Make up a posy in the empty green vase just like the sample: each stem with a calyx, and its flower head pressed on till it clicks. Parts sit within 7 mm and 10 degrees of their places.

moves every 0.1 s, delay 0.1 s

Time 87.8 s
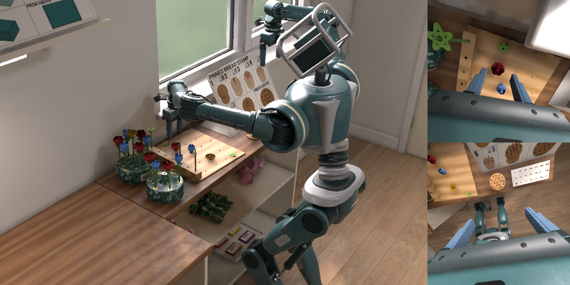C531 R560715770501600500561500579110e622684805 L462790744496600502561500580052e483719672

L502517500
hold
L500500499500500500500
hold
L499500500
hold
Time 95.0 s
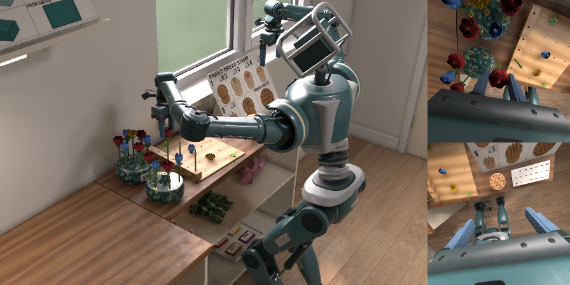C531 R561715769501600500561500579110e622683806 L459757689500600501561499579038e487708622

L513500473499500500500
L506500486
L501500496
L500500499
hold
hold
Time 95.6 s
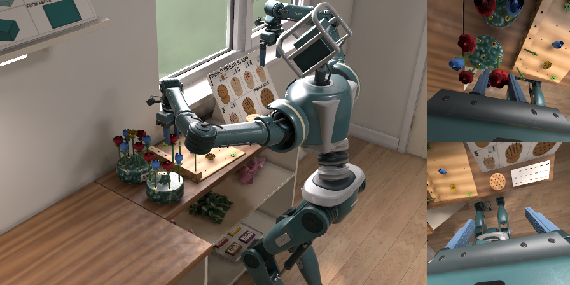C531 R561715770501600500561500579110e622683806 L464757679500600500561500579038e492712610

hold
L500505501
L501509502
L501514502
L500518501
L500520500
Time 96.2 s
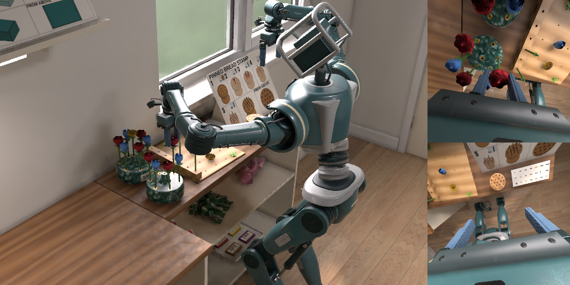C531 R561715769501600500561500579110e622683806 L464762679500600500561500579038e491714610

L500520500
L500516500
L500512500
L500507500
hold
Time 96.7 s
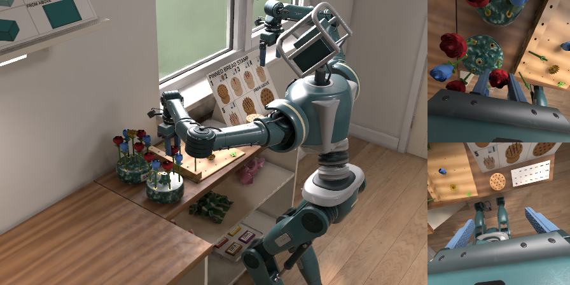C531 R561715769501600500561500579110e622683806 L464770679500600500561500579038e491716609

hold
hold
hold
L500500500500500500511
hold
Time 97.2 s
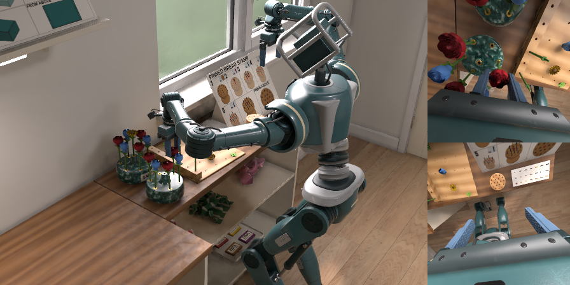C531 R561715769501600500561500579110e622683806 L464771679500600500561500579040e491716609

hold
hold
L500495500
L500482500e501491501
L501473501
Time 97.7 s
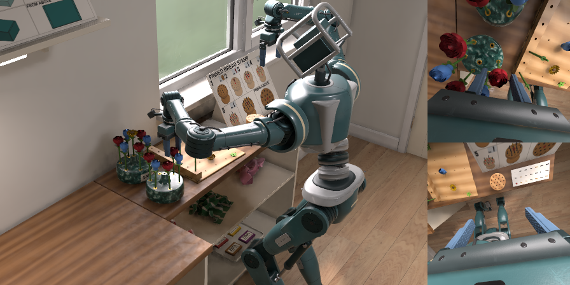C531 R561715769501600500561500579110e622683806 L464769679500600500561500579049e491716609

L504474503500502500500
L511484509500504500500
L523498520500505500500
L532510529500505500488
L537516533500506500500
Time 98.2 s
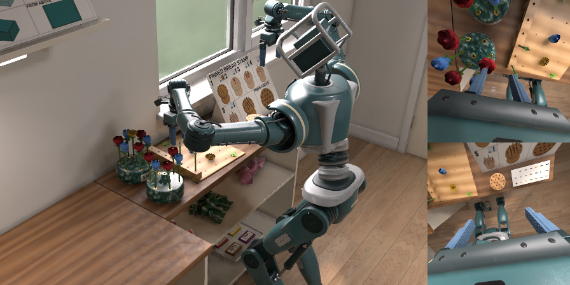C531 R561715769501600500561500579110e622684806 L474762688500600500566500575043e489711614

L537518533500506500500e489494527
L538520533500505499500e489493531
L538520534501505499500e489495535
L538521534501506500500e490496540
L538520533500506500500
